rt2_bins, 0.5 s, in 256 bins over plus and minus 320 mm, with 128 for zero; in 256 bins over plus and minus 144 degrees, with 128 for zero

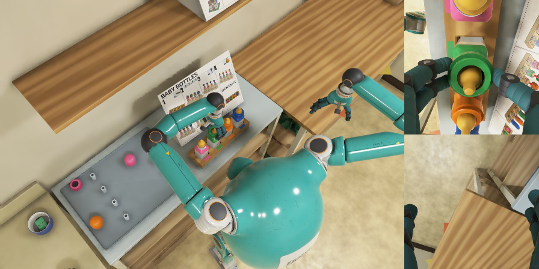R 150 -429 281, 0 0 -100, 75 66 0, 126, tips 0 -75 146, 12 74 147, -12 74 147. L 392 -13 141, -1 -2 -100, 97 22 -2, 43, tips 0 30 145, 12 -30 146, -12 -30 145. Base. Camera -221 445 1453, 41 -27 -87, -52 -85 2

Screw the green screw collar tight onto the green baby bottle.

0 128 128 128 128 128 128 0 128 128 128 128 128 128 128 128 128 128 128 128 128 128 114 197 128 128 128 128 128 128 128 128 128 128 128 128
